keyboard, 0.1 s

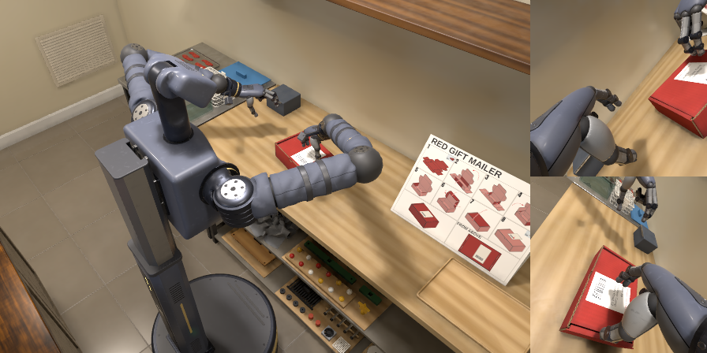R 122 1037 1181, 0 100 3, -39 -3 92, 80, tips 15 -1 124, 24 94 125, 7 95 125, -10 40 67, -21 39 60. L -45 1008 1413, 40 91 7, -90 41 -16, 77, tips 15 -1 124, 24 -94 125, 7 -93 125, -10 -40 66, -22 -39 60. Base. Camera 1975, -3 70 71, 100 5 0

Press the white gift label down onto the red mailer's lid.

R> d3 r8 s20 i1 e3 x1 L> z3
